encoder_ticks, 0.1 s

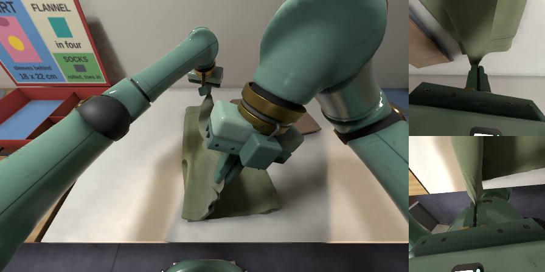R joints 90 19 -51 131 -121 131 64, 315 -32 213, -19 31 -93, -2 -95 -31, 4. L joints 93 -3 -60 53 78 -103 62, 712 -12 123, 42 -9 -90, 28 96 4, 4. Torso joints 199. Base. Head 0 50. Camera 208 0 447, 64 0 -76, 0 -100 0
3076,2268,1473,3534,673,3541,2772,4,3108,2013,1365,2647,2940,880,2757,4,199,0,0,2048,2048,2615

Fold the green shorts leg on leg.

3069,2275,1475,3539,673,3538,2769,7,3106,2015,1365,2652,2935,884,2764,5,199,0,0,2048,2048,2615
